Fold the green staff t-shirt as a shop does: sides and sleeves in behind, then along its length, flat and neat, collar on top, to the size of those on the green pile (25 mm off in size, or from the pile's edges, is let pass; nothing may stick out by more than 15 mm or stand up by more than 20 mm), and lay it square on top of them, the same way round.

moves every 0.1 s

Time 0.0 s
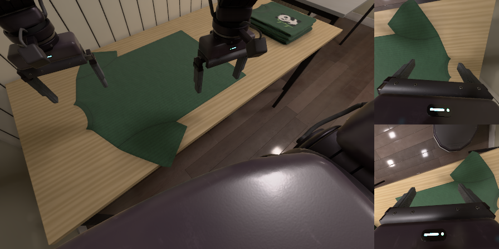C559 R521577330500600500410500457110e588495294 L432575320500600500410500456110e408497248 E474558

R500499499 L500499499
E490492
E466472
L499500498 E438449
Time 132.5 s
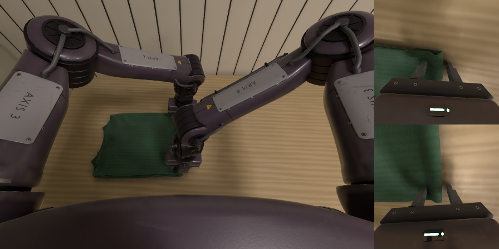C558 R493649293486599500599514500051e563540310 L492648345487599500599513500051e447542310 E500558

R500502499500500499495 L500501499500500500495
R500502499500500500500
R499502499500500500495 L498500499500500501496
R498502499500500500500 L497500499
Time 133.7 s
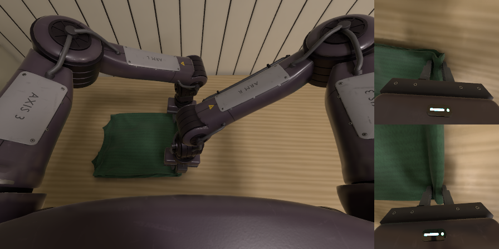C558 R491649293481598500598519500025e564541310 L490648345482598500598518500025e449542310 E500558

R498502499500500502496 L497500499500500502496
R498502499500500502500 L496501499500500503500
R498501499500500503495 L497501499500500503495
R498501499500500503500 L497501499500500503500
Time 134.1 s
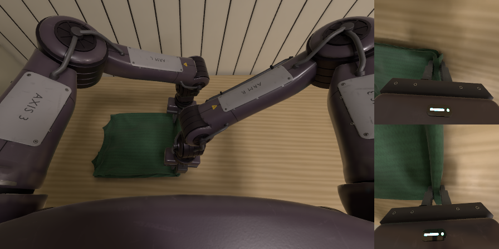C558 R490648293477597501597523500018e567542310 L489648345478598500598522500018e451542310 E500558

R497502499500500503491 L497501499500500504491
R497501499500500502491 L496500499500500503491
R498501499500499501494 L497501499500500501495
R497501499500499501494 L496501500500500500495
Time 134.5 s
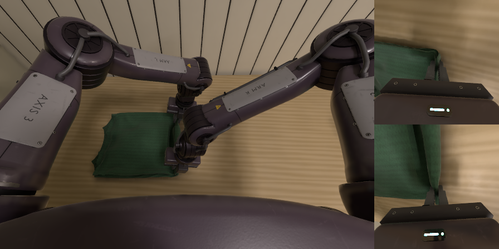C558 R489648293474597500597526500009e568543310 L488648345474597500597526500008e453542310 E500558

R496501499 L495501500
hold
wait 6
R498502499
hold
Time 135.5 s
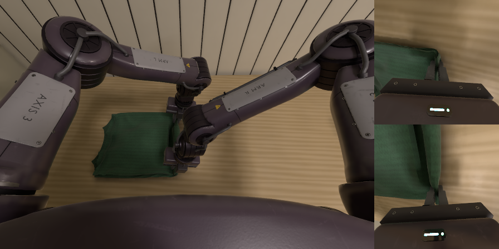C558 R488648294473596500596527500009e568543310 L487648345474597499597526500008e453542310 E500558

hold
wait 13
R498500498500500499500 L497499499
R498499498 L497498500501499500500
R496497499500500498500 L496496500501499499500
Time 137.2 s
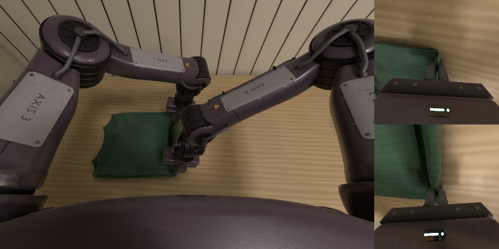C558 R488648293474597500597526500008e568542310 L487647345474597500597526500008e452541310 E500558

R495494499500500497500 L495494500501500498500
R495492498500500497500 L494492500501500498500
R494491498500500498500 L494490499500499498500
R495490499500500498500 L495490499500499498500
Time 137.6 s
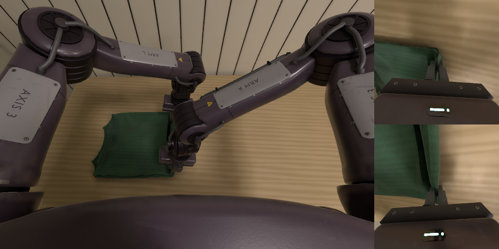C558 R486644293478598500598522500008e564540310 L485644345477597500597523501008e448539310 E500558

R495490499500500498500 L496490499501500498500
R495489499500500498500 L495489499501500498500
R495488499500500498500 L494488499500500498500
R494487499500500498500 L494487499500500498500
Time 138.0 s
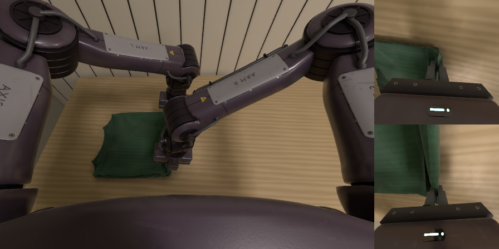C558 R484639293481598500598519500008e561537310 L483639345480598501598520501008e442535309 E500558

R494485499500500498500 L495485499500500498500
R494483498500500498500 L494483499
R494482499500500498500 L494482499500500498500
R493481499500500498500 L493481499
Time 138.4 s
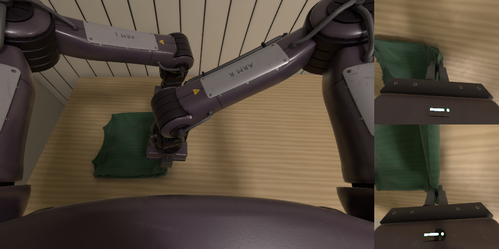C558 R481632293484599500599516500008e557533309 L480632345483599501599517501008e437531308 E500558

R493481498500500498500 L493480499500500498500
R493479499500500498500e492485496 L493479499500500498500
R493478499500500498500 L493478499500500498500
R493478499500500498500 L493477499500500498500e493482493
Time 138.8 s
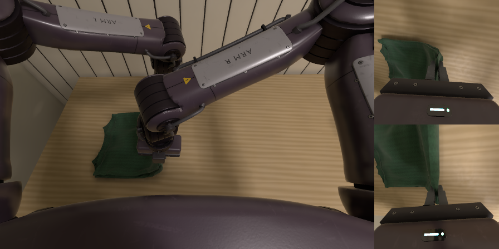C558 R478623293487599500599513500008e554527307 L477623345486599501599514500008e431526306 E500558

R493478498500500498500 L493477499500499498500e496478491
R493477498500500498500 L493477499e494483492
R494477499500500498500 L493477499500500498500e492488493
R494478499 L494478499
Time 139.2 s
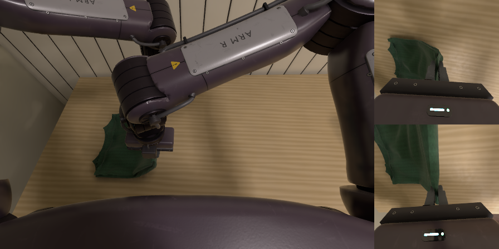C558 R475613293490599500599510500008e551522305 L473613345489599500599511501008e427518302 E500558

R493479499500500499500 L493478499500500498500
R494479500500500498500 L494478499e494488492
R494479499500500498500 L494479499500500499500e498483490
R494480498500500498500e493483491 L495480499500500499500e498486491
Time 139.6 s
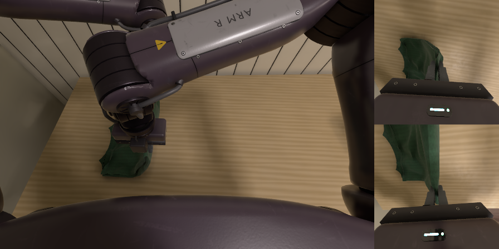C558 R472604293492600500600508500008e548517303 L470604345491600500600509501008e424511298 E500558

R495481498e494479488 L495481499500500499500e496491493
R496482499500500499500e495484490 L495482499500500498500e495494494
R496484499500500499500 L496484499
R496486499500500499500 L497486499
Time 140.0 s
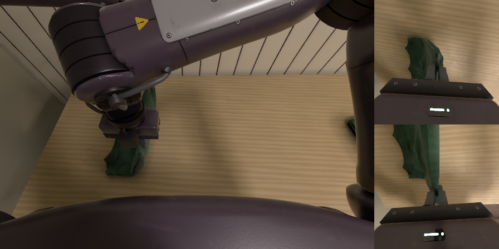C558 R469596293494600500600506500008e546510299 L468596345493600500600507501008e422508294 E500558

R498488499 L497487499
R498490499500500499500e497492494 L498489499500500499500
R499491499e497490493 L499491499
R499494499e498491494 L499493499
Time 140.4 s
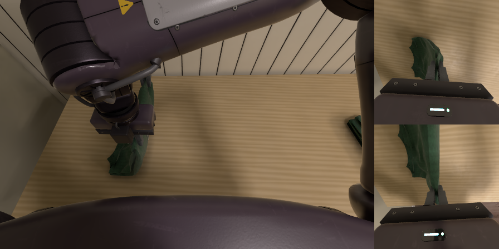C558 R468593293495600500600505500008e544506296 L467592345494600500600506501008e420506292 E500558

R500496499e499493495 L500495499e503495497
Le503496498
hold
hold
hold
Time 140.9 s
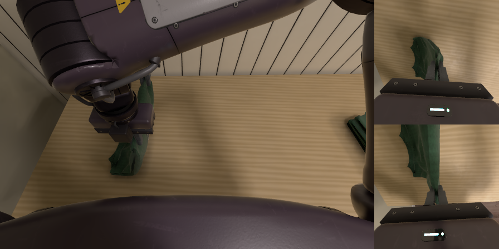C558 R468592293495600500600505500008e544504295 L467592345494600500600506501008e421504292 E500558

hold
R501499498
R502499497
L502499498
hold
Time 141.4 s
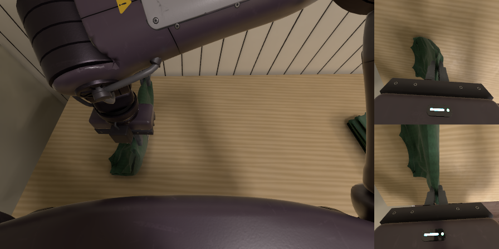C558 R468592293495600500600505500008e544504295 L467592345494600500600506501008e421504292 E500558

L502499499
hold
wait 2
R502496498 L501496499
R502490499e500491499 L501490499e500492500
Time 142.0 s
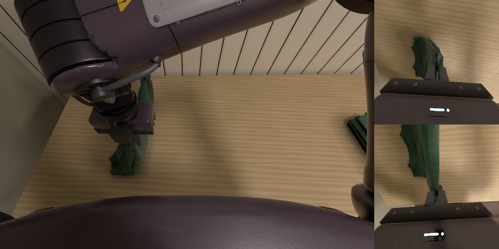C558 R468591293495600499600505500008e545504294 L467591345494600500600506501008e421504291 E500558

R501483499e499483500 L501482499e500484501
R501477498e499479500 L501476499e501479501
R501473498e501477499 L501473498e502477499
R501475499e500478499 L501475499e501479500
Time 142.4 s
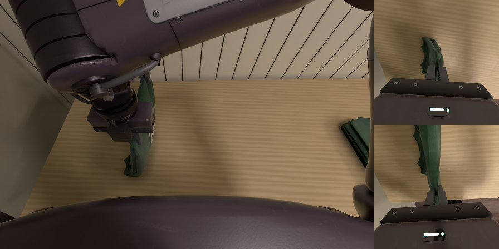C558 R468590293495600500600505500008e545504294 L467590345494600500600506501008e421505291 E500558

R501478499e500480500 L501478499e501481501
R501480499e500481501 L501480499e501481501
R501480499e500481501 L501480499e501481501
R501480498e500481501 L501480499e501481501
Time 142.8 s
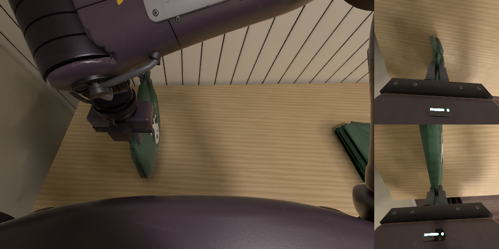C558 R468590293495600500600505500008e545504294 L467590345494600500600506501008e421505291 E500558

R501480498e500481501 L501480498e501481501
R501482498e499482502 L501482498e500482502
R502489499e499486502 L501488499e500487503
R502496499e499494502 Le501495503
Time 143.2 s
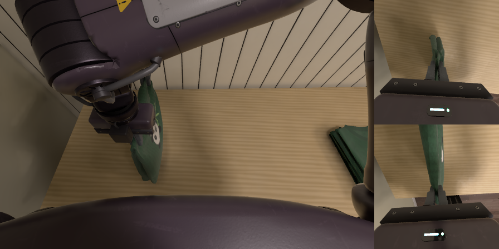C558 R468592293495600500600505500008e544504294 L467592345494600500600506501008e421505292 E500558

hold
R501499499
hold
L502498498
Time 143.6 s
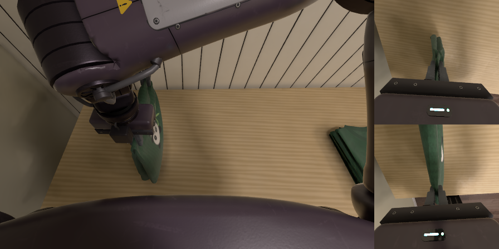C558 R468592293495600499600505500008e544504294 L467592345494600500600506501008e421504291 E500558

hold
hold
hold
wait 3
L501499499501499500500
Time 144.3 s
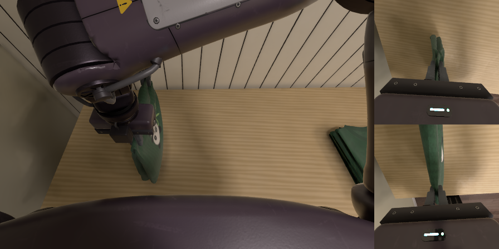C558 R468592293495600500600505500008e544504294 L467592345494600500600506501008e421504291 E500558

R502498499501498500500 L501499499501498499500
R503497499501496501500 L501498499500497499500
R505497500500496500500 L501497500500496500500
R507496502500496499500 L502496501500496500500
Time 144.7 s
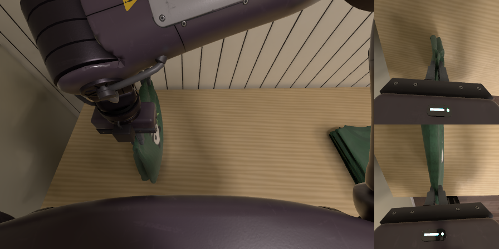C558 R469591293495600500600505505008e546503294 L467591346495600500600505506008e421505292 E500558

R509495504500495499500 L501495502500496499500
R511495504500495499500 L500495503501495498500
R512494504500494499500 L500494503501494498500
R513493505501493498500 L500494503500493498500
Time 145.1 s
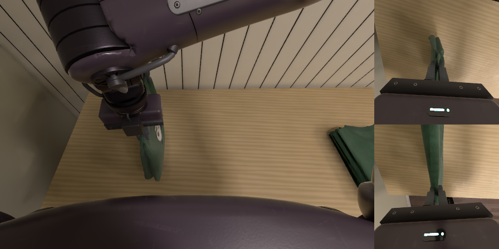C558 R474589296497600500599503514008e549502293 L467589347498600500599502514008e420505291 E500558

R514493506501493498500 L501493504500492498500
R514494506500492498500 L501493504501492498500
R515493507500491498500 L501493504501492498500e502498499
R516493508501491497500 L500493504501491498500e503496498
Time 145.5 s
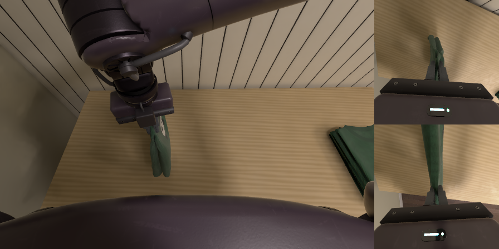C558 R480587299500600500597500526008e552499291 L466587350501600501597499526008e419505291 E500558

R516493508501492497500 L500492503501491498500e503496498
R515493508501492498500 L500493503501491498500e501498499
R515494508501491498500 L500494503501491498500e500501500
R515494509501491497500 L501494503501491497500
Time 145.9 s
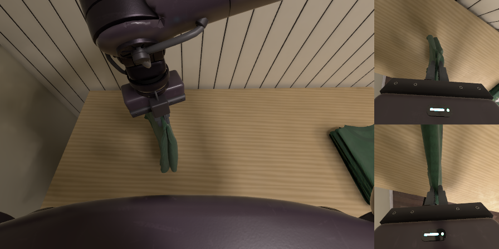C558 R486584304504600502592496538008e556496289 L466584352504600502592496538008e419503290 E500558

R516494510502491497500 L501494502501491497500
R516494510502490497500 L500494502502490497500
R517495511502489496500 L500494502502489497500
R518495512502488496500 L500494502502488496500
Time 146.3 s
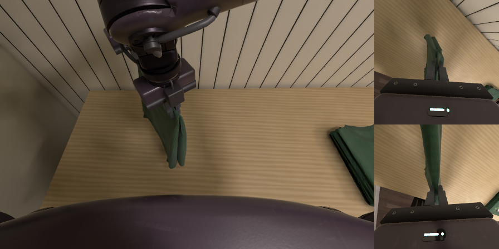C558 R493582309508600505585490552008e558493286 L466582353508599506585490552008e416504289 E500558

R519494514503488496500 L500494501503487496500
R519494515503487496500 L500495501503487496500
R519494516504486495500 L501494501504487496500
R520494517504486495500 L501495500504486496500
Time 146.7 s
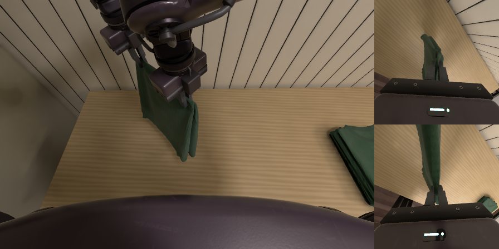C558 R501579317513598512572482567008e560490282 L466580354513598513572482567008e410506287 E500558

R520495517504486496500e505493491 L502494500505486496500
R519495518505486496500 L502494499505486496500
R518495518506487496500 L503494499505486496500
R517495518506487496500 L503495499505487496500
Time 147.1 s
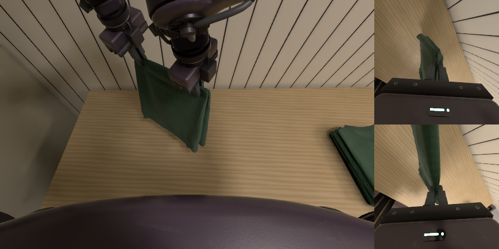C558 R509578325515596523555473579008e563487278 L466578355515596523555472579008e404508285 E500558

R515495518505487497500 L503495499505488497500
R514496517505488497500 L504496499505488497500
R514496516505489497500 L505496499505489497500e497499497
R512496515506490498500 L504496499505490498500
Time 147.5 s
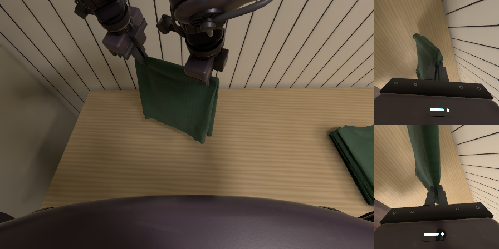C558 R514576333515594532539465585008e566486276 L468576355515593533539464585008e402509283 E500558

R511496514506491498500 L504496498506490498500
R511496514506491498500 L504497498506491498500
R510497514506491498500 L504496499506491498500
R509497515506491498500e513507506 L505496500506491498500
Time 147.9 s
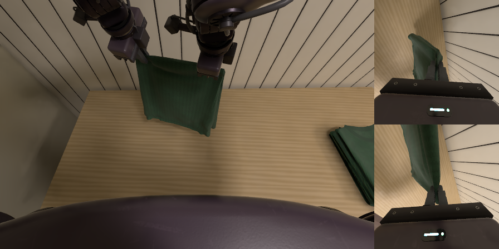C558 R519575340512590542526456586007e570486275 L469575355512590543525456586007e401509282 E500558

R510497515507491498500 L506497500506491498500
R510497515507491498500 L506497500507491498500
R509496514507491499500e514507504 L506497499507491499500
R508496513507492499500e518511508 L506496498507492499500
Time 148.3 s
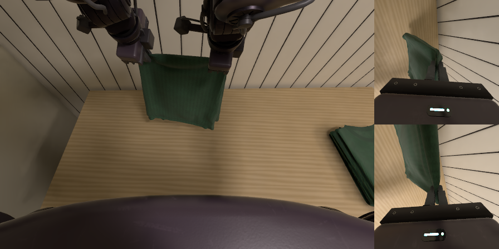C558 R522574347508585552513447584007e577489276 L471574355508585553513447584007e402508283 E500558

R507497512506493499500 L506497499506493499500
R507498512506493499500 L505497500506493500500
R506498511506493500500 L504498500506493500500
R505497510506494500500 L504497499505494499500
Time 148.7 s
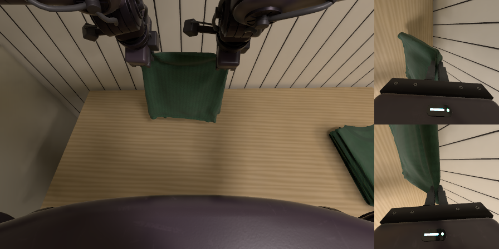C558 R525574353503580560504440580007e583492276 L473574356503580560504439580007e405507284 E500558

R504498508505495500500 L504497499504495499500
R503498505503496500500 L503498499504496500500
R501498503502497500500 L502499499503497500500
R501499502502499500500e504506505
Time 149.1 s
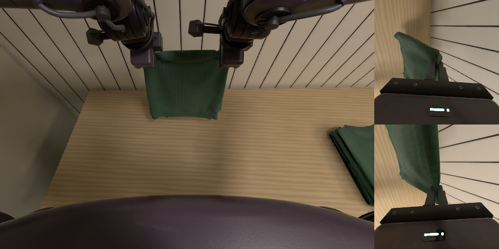C558 R526573356499577564500436577007e586493276 L474573356500577564500436577007e407506285 E500558

Re503506505 L500499498501499500500
R500499499
hold
hold
hold
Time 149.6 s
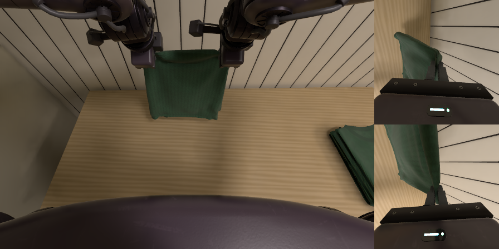C558 R526573356500577564500436577007e587494277 L474573356499576564499435576007e408505285 E500558

hold
hold
R499499499 L499499499
hold
hold
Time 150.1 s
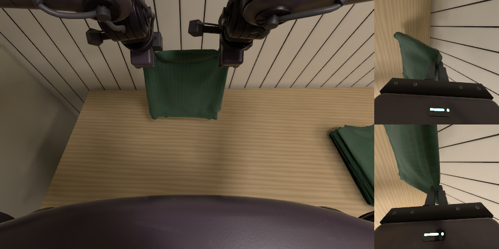C558 R526573356499577564500436577007e587494277 L474573356499576564499436576007e408505285 E500558

hold
hold
hold
hold
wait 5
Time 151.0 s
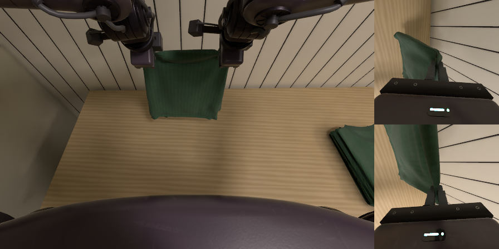C558 R526573356500577564500436577007e587494277 L474573356499576564499436576007e408505285 E500558

B499497500
B498493500
B497488500
B497484500
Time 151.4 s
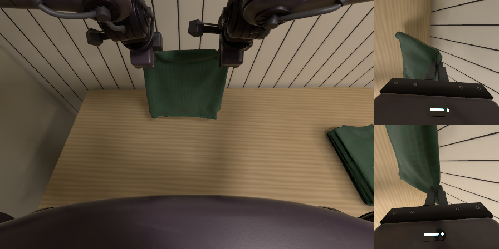C558 R526573356500577564500436577007e587494277 L474573356500576564499436576007e408505285 E500558

B496479500
B494475500
B493471500
L501499498 B492466499
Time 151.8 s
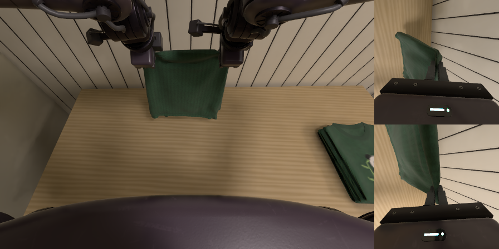C558 R526573356500577564500436577007e586494277 L474573356499576564499436576007e406505285 E500558

R501499498 B491462499
B490459500
B490456500
B489452500
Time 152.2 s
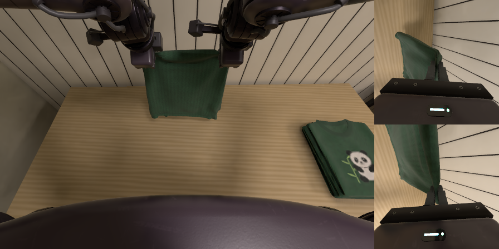C558 R526573356500577564500436577007e585494277 L474573356499576564499435576007e405505286 E500558

B488449500
B488446500
B487443500
B486441500
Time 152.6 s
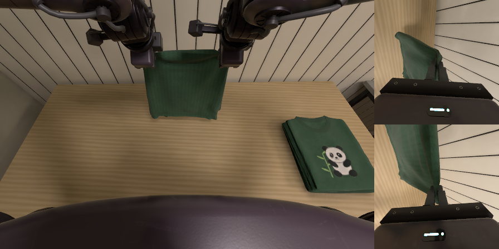C558 R526573356500577564500436577007e584494277 L474573356499576564499436576007e405505286 E500558

B486440499
B486437499
B485436500
B485434500
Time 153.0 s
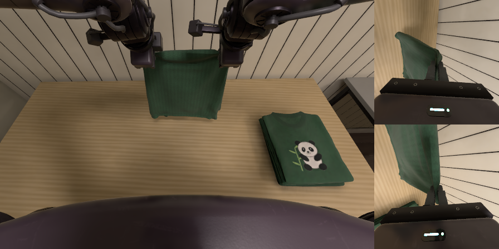C558 R526573356500577564500436577007e584494277 L474573356499576564499436576007e404505286 E500558

B485434500
B484433500
B484433500
B484433499
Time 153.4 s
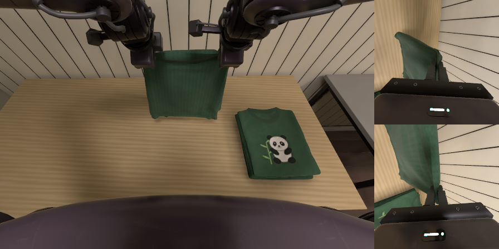C558 R526573356500577564500436577007e583494278 L474573356499576564499436576007e404505286 E500558

B485434499
B485434500
L499499499500500500500 B485435500
B485437500
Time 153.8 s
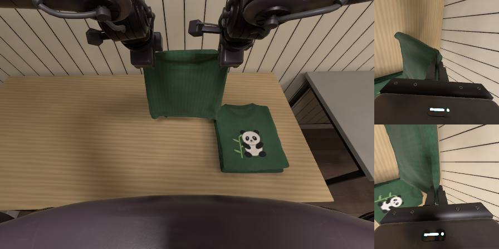C558 R526573356499577564500436577007e583494278 L474573356499577564500436577007e404505286 E500558

B486438500
B486440500
B486442499
B487445499
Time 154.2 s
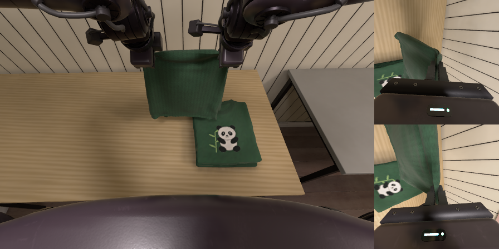C558 R526573356499577564500436577007e583494278 L474573356499577564500436577007e404505286 E500558

B488447500
B489450500
L499500499 B489454500
B490458500
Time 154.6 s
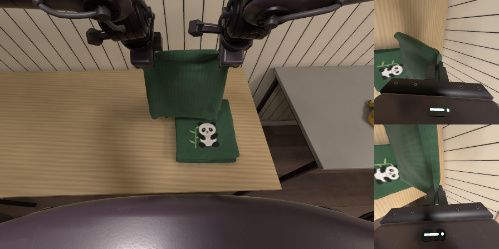C558 R526573356499577564500436577007e584494277 L474573356499577564500436577007e405505286 E500558

B491461500
B492464500
B493468500
B494473500
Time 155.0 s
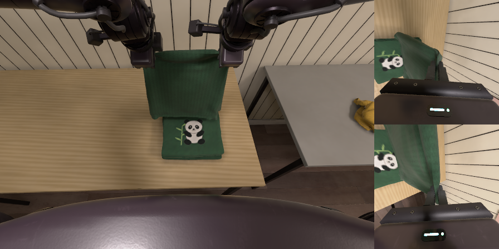C558 R526573356499577564500436577007e585494277 L474573356499577564500436577007e405505286 E500558

B495477500
B495482500
B496486500
B498491500
